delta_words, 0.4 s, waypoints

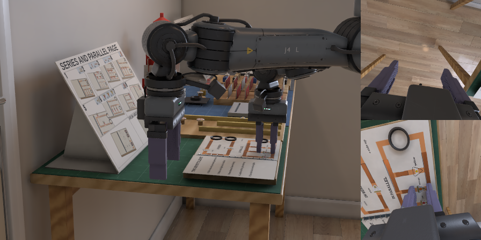R 222 431 1384, 0 100 0, 98 0 -21, 24. L -25 319 936, 0 100 0, 20 0 98, 94. Base. Camera 466, 0 25 97, 100 0 0

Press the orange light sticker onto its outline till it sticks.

R right 11 up 3 near 2 tipright 1 L right 0
